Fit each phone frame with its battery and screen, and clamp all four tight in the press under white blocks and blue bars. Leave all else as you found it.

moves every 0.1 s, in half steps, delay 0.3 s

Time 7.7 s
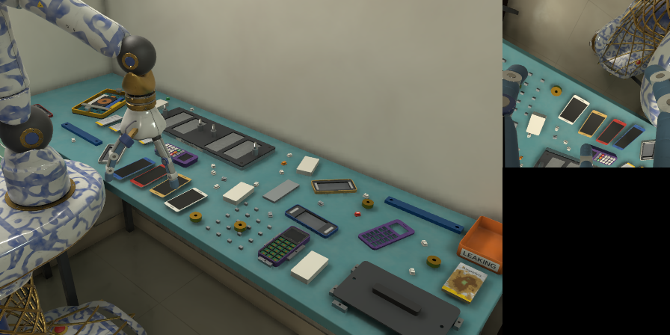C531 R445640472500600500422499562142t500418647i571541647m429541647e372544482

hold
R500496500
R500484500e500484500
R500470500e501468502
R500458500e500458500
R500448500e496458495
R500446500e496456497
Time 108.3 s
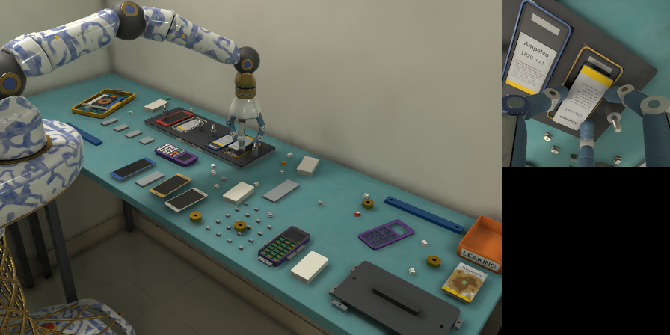C531 R495673568500600501577501436048t500467647i527517646m473517647e421582553

Rt500503499i500498500m500498499
Rt500501500i500499500m500499500
Rt500499500i501500500m499500500
Rt500499500i501501500m499501500
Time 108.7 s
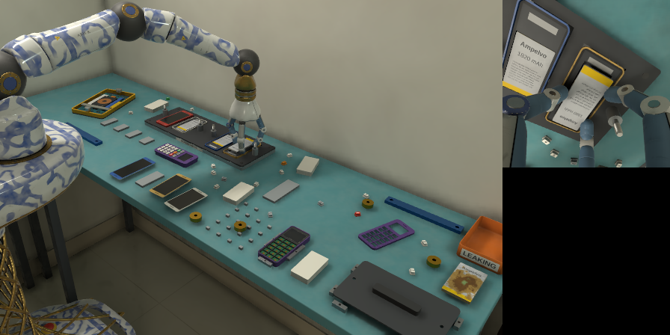C531 R495674568500600501577501436048t500467647i527517646m473517647e421582553

Rt500498500i502501500m498501500
Rt500498500i503502500m497502500
Rt500497500m496502500
Rm497501500
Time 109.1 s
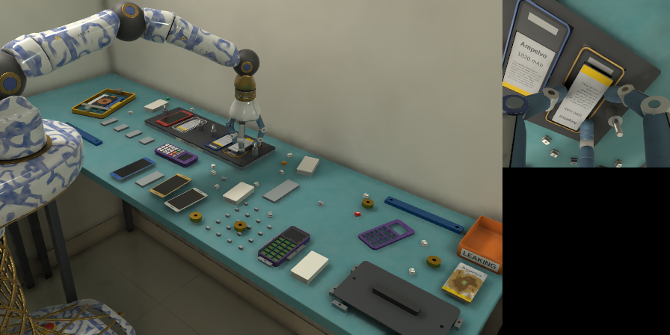C531 R495674568500600501577501436051t500465647i528517646m472517646e421582553

hold
hold
R500482500
R499464498t500498500i502501500m498502500
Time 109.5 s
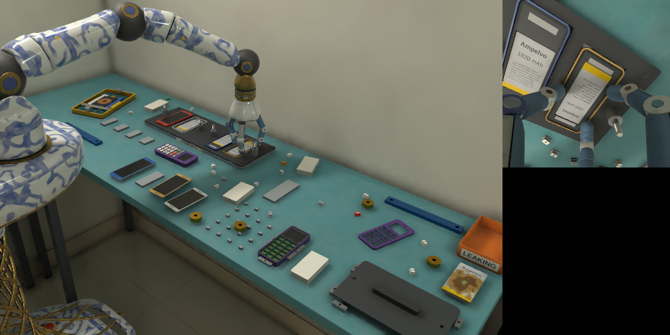C531 R495674568500600501577501436058t500462647i530519646m469519646e421582553

R497446495t500493499i508504500m493504500e492472502
R494436487t500488499i512506500m489506500e486464502
R478444459
R463458427498502501500t500495500
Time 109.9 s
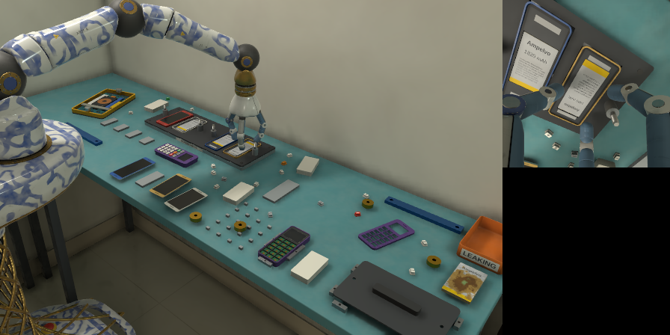C531 R495668568500600501577501436063t500459647i533520646m466520646e420578553

R454476409
R452490405499502503500
R450498404499502503500m499500500e479454488
R451500402e482458486
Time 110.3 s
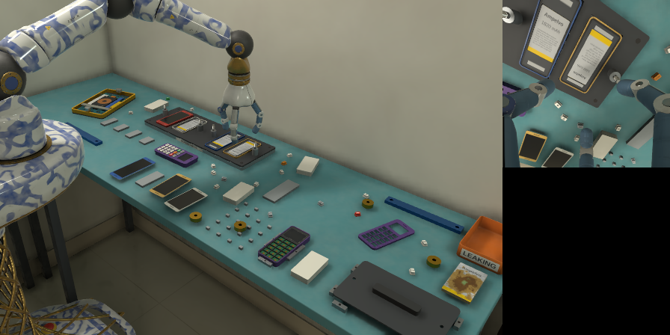C531 R489658555500600501576501435083t500450647i542525646m458525646e414565553

R451500402498502501500e489460481
R451500402e493462477
R451500402
R451502404496502502500
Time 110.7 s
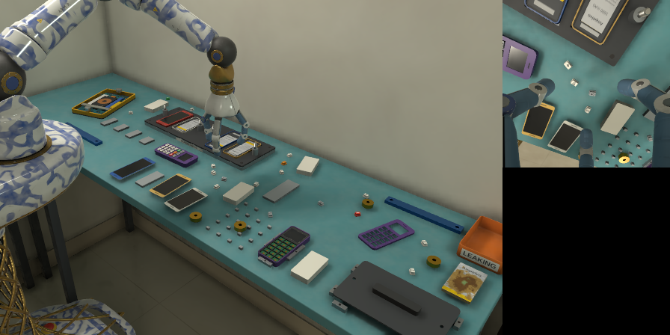C531 R480658537500600502575501434083t500450647i543525646m457525646e411557550

R452512405
R454528409498502501500
R462552425e535510476
R470570443498502501500
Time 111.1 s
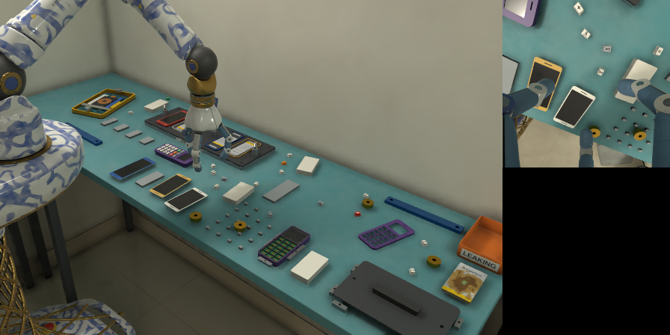C531 R469659516500600501574501433083t500450647i543525646m457525646e410549544

R484568468
R494550487
R499526498
hold
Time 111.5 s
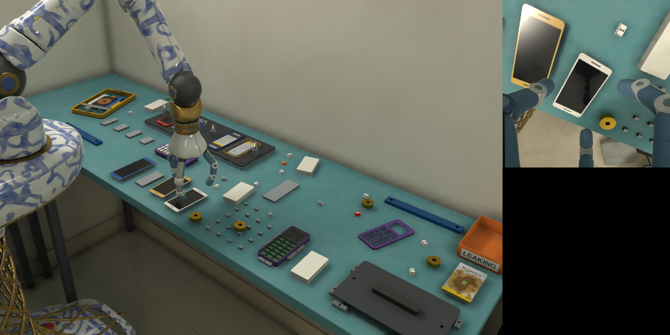C531 R462672501499600500573501432083t500450647i543525646m457525646e419551537

hold
hold
hold
R500508500
R502516499
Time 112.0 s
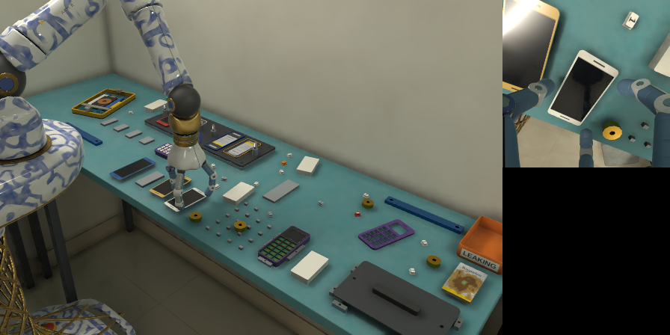C531 R462675501499600500574500432083t500450647i543525646m457525646e420553537

R502518499
R502514499
R501510502
R503508501
hold
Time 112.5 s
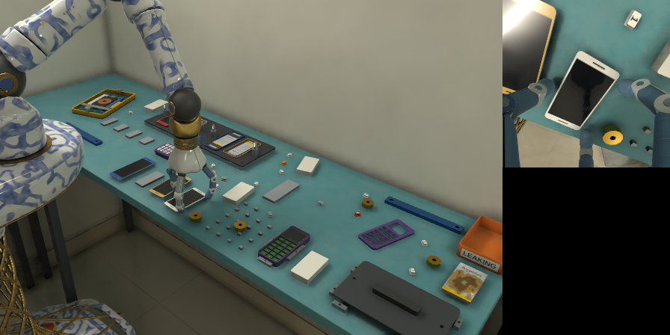C531 R462678501499600500574500432083t500450647i543525646m457525646e422555537

hold
hold
Rt500503500i498499500m502499500
Rt500505500i496497500m504497500
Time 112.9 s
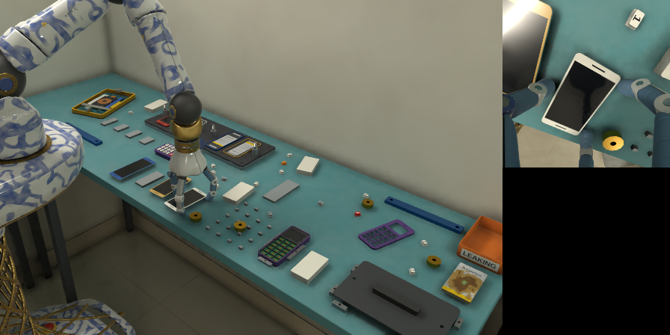C531 R462680501499600500574500432083t500450647i542525646m457525646e423556537

Rt500505500
Rt500505500i496498500m504497500
Rt500500499i496498500m504498500
Ri500500501m504498500
Rt500504500i497498500
Rt500507499i495496499m504497499
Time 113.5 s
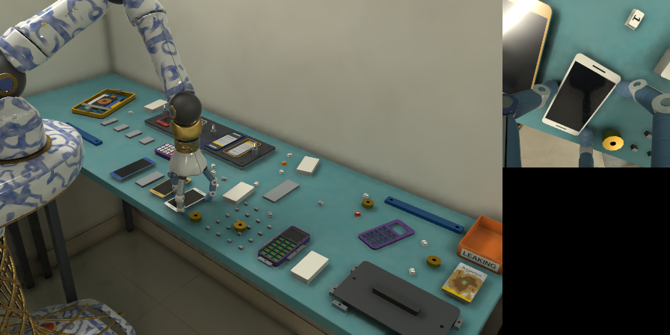C531 R462680501500600500574500432075t500454647i539523646m461523647e423556537

hold
Rt500507499i495495499m503496499
Rt500506500
hold
Rm502496500
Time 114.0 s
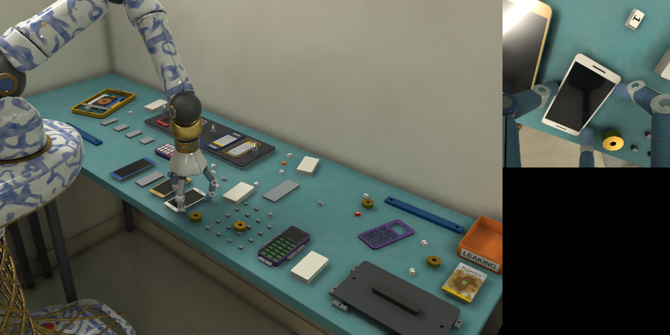C531 R462680501500600500574500432071t500455646i537522646m464522646e423556537

hold
Rt500505499i498496500m501496500
Ri499497500m500497500
R500494500t500504499i500497500
R500484500m500498500
R500472500t500504500m500498500
R498458501
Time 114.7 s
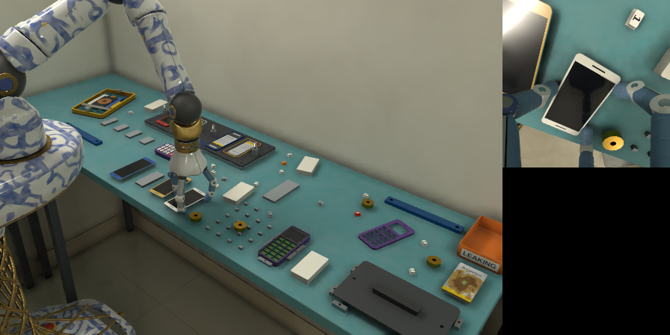C531 R462679501499600500574500432072t500455647i537522646m463522646e423556537

R498436514i500498500
R495420531e441458520
R494426561500498500500e432466533
R491446587
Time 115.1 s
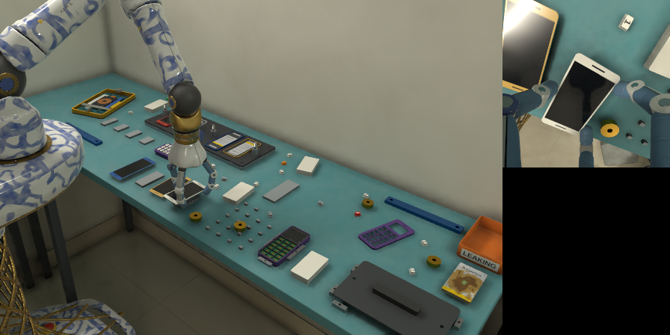C531 R462670502500600500574500432072t500454647i538522646m463522647e417550537

R490470605
R489490612
R490498613500498500500
R490500613
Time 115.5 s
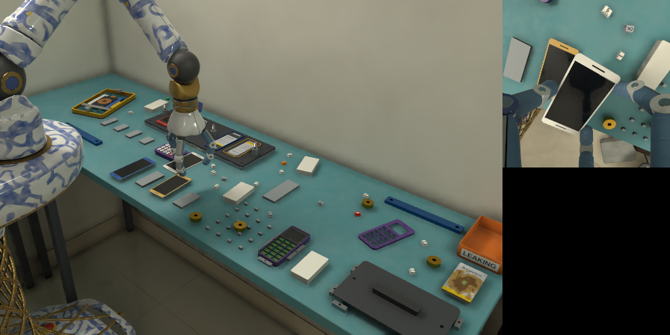C531 R460658519500600500574500433072t500455647i538522646m463522647e403544545

R488500613501498502500
R489500612501498502500e463524538
R489500612e465526537
R489500612502498499500e468526531
